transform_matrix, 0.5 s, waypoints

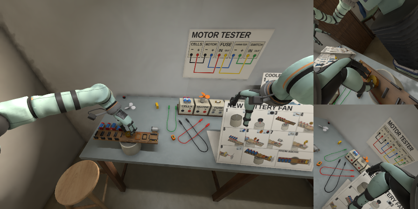R 452 -255 1116, 0 0 -100, 100 1 0, 81, tips 13 -10 103, 18 89 104, 3 90 105. L 458 172 959, -1 1 -100, 27 96 0, 23, tips 12 -24 105, 18 -61 107, 4 -58 107. Base. Camera 142 6 1395, 77 7 -64, 8 -100 -1
right matrix: -0.006 1.000 -0.003 0.452 1.000 0.006 0.004 -0.255 0.004 -0.003 -1.000 1.116; gripper: 0.081; thumb: 0.013 -0.010 0.103; index: 0.018 0.089 0.104; middle: 0.003 0.090 0.105
left matrix: -0.962 0.273 -0.006 0.458 0.272 0.962 0.007 0.172 0.008 0.005 -1.000 0.959; gripper: 0.023; thumb: 0.012 -0.024 0.105; index: 0.018 -0.061 0.107; middle: 0.004 -0.058 0.107
base: 0.000 0.000 0.000

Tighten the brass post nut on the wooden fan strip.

right matrix: -0.006 1.000 -0.002 0.451 1.000 0.006 0.003 -0.255 0.003 -0.002 -1.000 1.117
left matrix: -0.776 -0.631 -0.007 0.457 -0.631 0.776 0.003 0.172 0.003 0.007 -1.000 0.960; gripper: 0.018; thumb: 0.013 -0.025 0.105; index: 0.018 -0.055 0.106; middle: 0.004 -0.055 0.106
